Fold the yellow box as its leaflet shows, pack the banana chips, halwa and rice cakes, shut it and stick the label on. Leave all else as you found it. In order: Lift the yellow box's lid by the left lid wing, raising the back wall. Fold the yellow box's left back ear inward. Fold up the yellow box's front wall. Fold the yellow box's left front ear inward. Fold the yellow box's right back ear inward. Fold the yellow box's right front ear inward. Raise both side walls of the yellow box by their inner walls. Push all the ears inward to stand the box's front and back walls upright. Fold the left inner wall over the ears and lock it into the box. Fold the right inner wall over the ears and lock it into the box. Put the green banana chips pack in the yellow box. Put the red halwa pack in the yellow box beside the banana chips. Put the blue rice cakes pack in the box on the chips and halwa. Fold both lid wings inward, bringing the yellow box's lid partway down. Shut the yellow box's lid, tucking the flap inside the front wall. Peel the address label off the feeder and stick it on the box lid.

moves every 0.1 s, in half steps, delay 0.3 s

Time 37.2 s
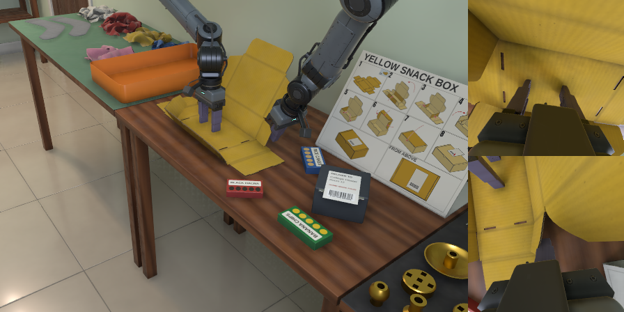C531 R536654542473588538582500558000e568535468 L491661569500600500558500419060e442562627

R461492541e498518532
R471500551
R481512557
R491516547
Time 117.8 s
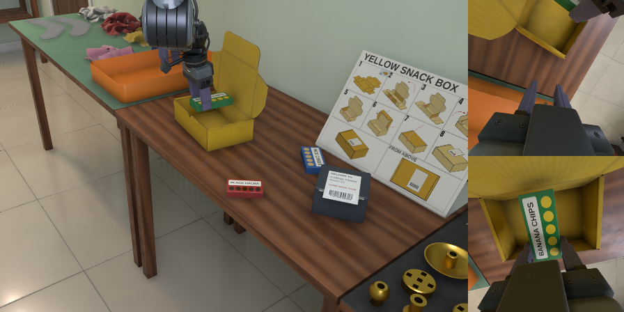C531 R484640564512599507552500414054e475555474 L458624601508599487436495424036e384534638

R499566502
R500552500500500500513
R500528500
hold
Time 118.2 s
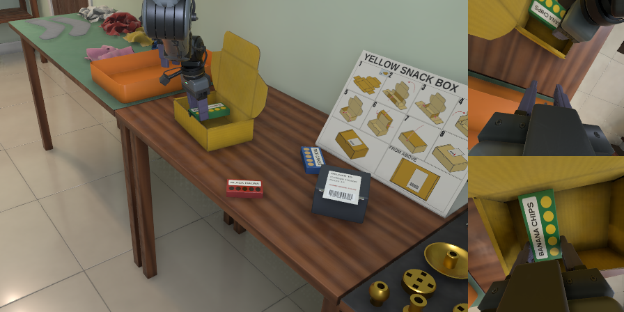C531 R483654571512599507551500414054e472555489 L458624601508599487436495424036e384534638

hold
R501492498
R503456499
R507420495500500500507
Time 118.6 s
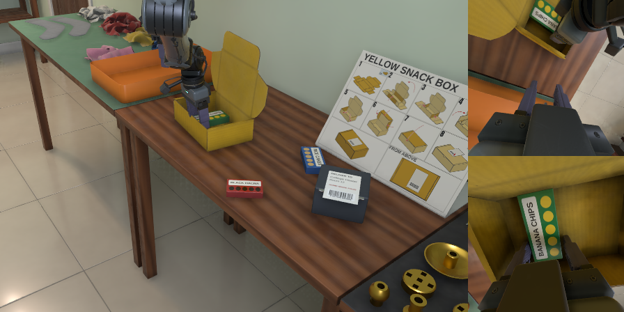C531 R483660571512599507551500414067e472555493 L458624601508599487436495424036e384534638

R525416484
R542428473500502500506
R553448456500506500500
R554468438499508502500
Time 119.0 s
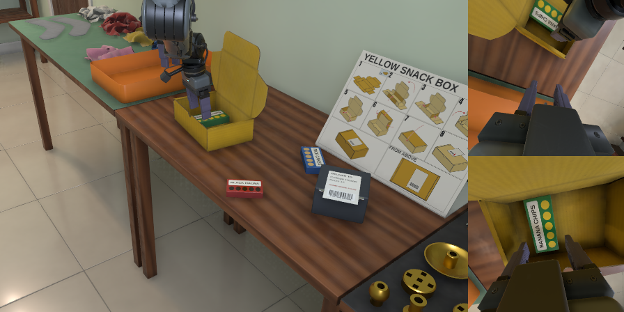C531 R484648570512599507551500414074e472555487 L458624601508599487436494424036e384534638

R546486418498514504500
R535498405497520505500
R531504401497520505500
R531504401500522504500e458480439
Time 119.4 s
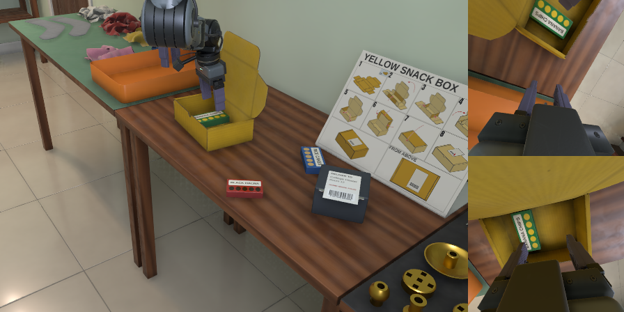C531 R495638559511599506546501411080e475555474 L458624601508599486436494424036e384534638

R531504401500522504500e450476448
R529504400497522505500e442476464
R530504402497522505500
R530504402498520504500
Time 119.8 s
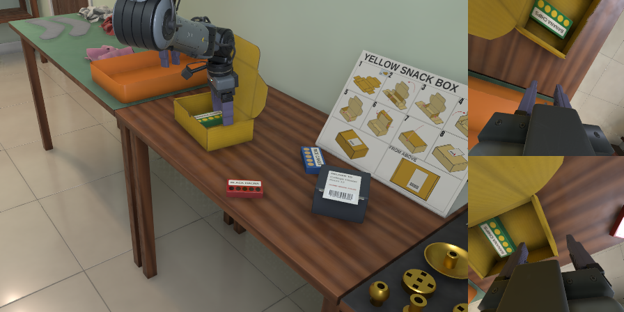C531 R502638537508600504531501405080e466551460 L458624601508599487436494424036e384534638

R531506401498520504500
R531510401497520505500
R529520404498518504500
R527532408498516504500
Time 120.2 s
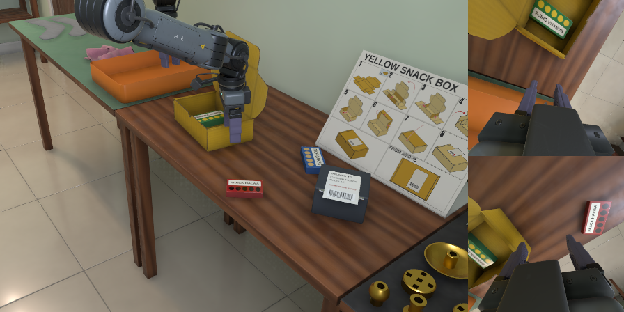C531 R509639512504600501513501401080e449545455 L458624601508599486436494424036e384534638

R526542409498514504500
R526544421499510502500
R515528451499506502500
R506508485500502500500
